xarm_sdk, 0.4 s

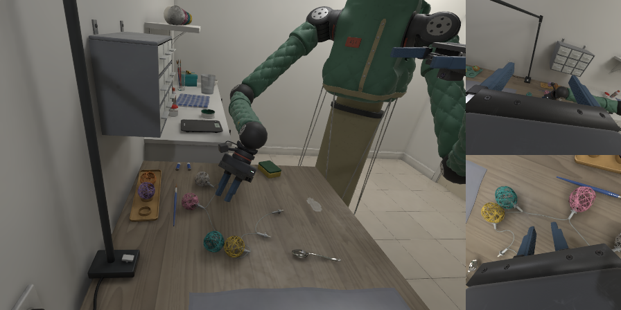R 951 -81 85, 53 -4 -85, -12 -99 -3, 31. L 803 266 540, 70 -71 -7, -71 -70 5, 110. Camera 1479 322 557, -72 -53 -44, -62 78 10
right.set_servo_cartesian([950.6, -81.5, 84.9, -177.9, -32.3, -8.1])
right.set_gripper_position(238)
left.set_servo_cartesian([803.2, 265.7, 539.5, 144.1, -84.9, -9.7])
left.set_gripper_position(850)

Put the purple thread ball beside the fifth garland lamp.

right.set_servo_cartesian([987.0, -45.4, 85.9, -179.0, -34.8, 10.2])
left.set_servo_cartesian([803.1, 265.7, 539.6, 144.7, -85.0, -10.3])
